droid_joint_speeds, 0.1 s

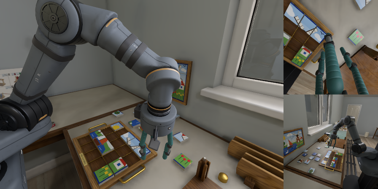R joints -25 73 32 97 -147 -64 61, 503 -166 67, 14 18 -97, 97 -20 10, 70. Torso joints 629. Base. Camera 218 -410 431, 63 68 -37, 73 -68 -1

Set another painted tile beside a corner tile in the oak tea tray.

[0.54, -0.84, 0.81, -1.49, 0.13, -1.08, -0.38, 0.45, 0.002, 0.000, 0.000, 0.00]
